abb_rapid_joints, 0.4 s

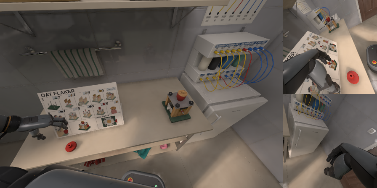R joints -47 22 75 138 67 -87 4, 148 -602 260, 2 0 -100, 82 -58 2, 20, tips 17 28 124, 25 65 125, 6 65 125, -13 40 66. L joints -37 31 52 131 89 -96 -55, 257 475 161, 2 0 -100, -72 69 -2, 80, tips 17 2 124, 28 -95 125, 6 -95 124, -13 -40 66. Torso joints 694. Base. Camera 128 12 649, 68 11 -73, 16 -99 0
T_ROB_R: MoveAbsJ [-46.8,21.8,74.6,138.3,66.5,-86.6,3.6], vmax, fine, tool0;
T_ROB_R: g_MoveTo 20.0;
T_ROB_R: Set_thumb [17.0,28.5,123.8];
T_ROB_R: Set_index [25.1,64.9,125.0];
T_ROB_R: Set_middle [5.6,65.1,124.7];
T_ROB_R: Set_ring [-13.1,40.1,66.4];
T_ROB_L: MoveAbsJ [-37.1,30.8,51.5,130.9,89.1,-95.5,-54.6], vmax, fine, tool0;
T_ROB_L: g_MoveTo 80.1;
T_ROB_L: Set_thumb [16.7,1.9,123.7];
T_ROB_L: Set_index [27.9,-94.6,124.6];
T_ROB_L: Set_middle [5.6,-94.9,124.3];
T_ROB_L: Set_ring [-13.1,-40.0,66.2];
Set_torso [693.8];
Set_base [0.0,0.0,0.0];

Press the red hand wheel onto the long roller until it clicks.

T_ROB_R: MoveAbsJ [-46.8,21.8,74.6,138.3,66.5,-86.6,3.5], vmax, fine, tool0;
T_ROB_R: Set_thumb [17.1,28.2,123.9];
T_ROB_R: Set_index [25.2,65.1,125.0];
T_ROB_R: Set_middle [5.6,65.2,124.8];
T_ROB_R: Set_ring [-13.1,40.1,66.5];
T_ROB_L: MoveAbsJ [-37.1,28.8,41.2,123.6,81.7,-90.9,-65.5], vmax, fine, tool0;
T_ROB_L: g_MoveTo 79.7;
T_ROB_L: Set_thumb [16.8,1.8,123.7];
T_ROB_L: Set_index [27.8,-95.0,124.5];
T_ROB_L: Set_middle [5.6,-95.1,124.3];
T_ROB_L: Set_ring [-13.2,-39.9,66.0];
